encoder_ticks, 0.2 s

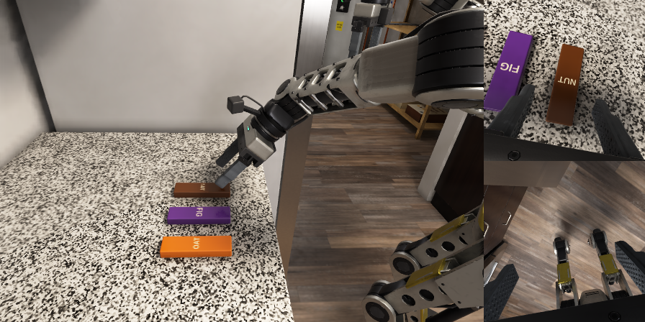R joints 114 5 -82 78 -68 104 -103, 402 37 241, 0 0 -100, 0 -100 0, 110. L joints -27 114 7 111 -122 57 -86, 461 496 61, 46 45 -77, 70 -71 0, 66. Torso joints 402. Camera 78 877 416, 56 -64 -52, -74 -67 3
3349,2107,1112,2930,1277,3233,874,110,1743,3344,2131,3313,656,2697,1068,66,402

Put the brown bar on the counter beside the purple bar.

3350,2106,1112,2929,1277,3233,874,110,1893,3330,2078,3382,702,2773,1029,66,402
